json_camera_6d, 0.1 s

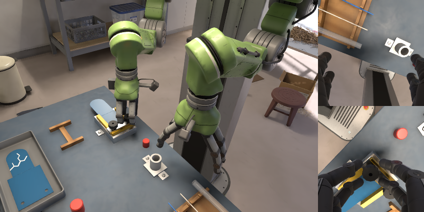R -98 32 741, -5 78 62, -4 62 -78, 26, tips 19 -20 147, 18 21 147, -18 20 147, -18 -21 147. L 77 108 567, -5 78 62, -88 -34 35, 126, tips 18 74 147, 18 -74 147, -18 -74 147, -18 74 147. Base. Camera 1377, 5 -78 -62
{"right": {"position": [-0.098, 0.032, 0.741], "rotation": [0.998, 0.066, 0.003, -0.038, 0.622, -0.782], "gripper": 0.026, "thumb": [0.019, -0.020, 0.147], "index": [0.018, 0.021, 0.147], "middle": [-0.018, 0.020, 0.147], "ring": [-0.018, -0.021, 0.147]}, "left": {"position": [0.077, 0.108, 0.567], "rotation": [-0.480, 0.529, -0.700, -0.876, -0.337, 0.346], "gripper": 0.126, "thumb": [0.018, 0.074, 0.147], "index": [0.018, -0.074, 0.147], "middle": [-0.018, -0.074, 0.147], "ring": [-0.018, 0.074, 0.147]}, "base": [0.000, 0.000, 0.000]}

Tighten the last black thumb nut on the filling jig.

{"right": {"position": [-0.098, 0.027, 0.737], "rotation": [0.998, 0.066, 0.004, -0.038, 0.622, -0.782], "gripper": 0.025, "thumb": [0.019, -0.021, 0.147], "index": [0.018, 0.021, 0.147], "middle": [-0.018, 0.020, 0.147], "ring": [-0.018, -0.020, 0.147]}, "left": {"position": [0.077, 0.108, 0.567], "rotation": [-0.480, 0.529, -0.700, -0.876, -0.336, 0.346], "gripper": 0.126, "thumb": [0.018, 0.074, 0.147], "index": [0.018, -0.074, 0.147], "middle": [-0.018, -0.074, 0.147], "ring": [-0.018, 0.074, 0.147]}, "base": [0.000, 0.000, 0.000]}
